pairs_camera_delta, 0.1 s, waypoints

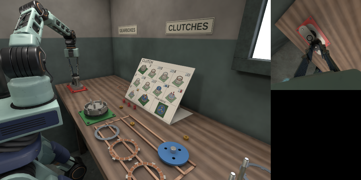R -481 -142 1165, 0 93 36, 98 -8 19, 27. Base. Camera 417, 0 -94 -35

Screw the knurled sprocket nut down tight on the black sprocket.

position x=+2 y=+0 z=+0 rotation rx=-0.2 ry=+0.0 rz=+0.3 grip=+10 | base forward=+0 left=+1 turn_left=+0.0
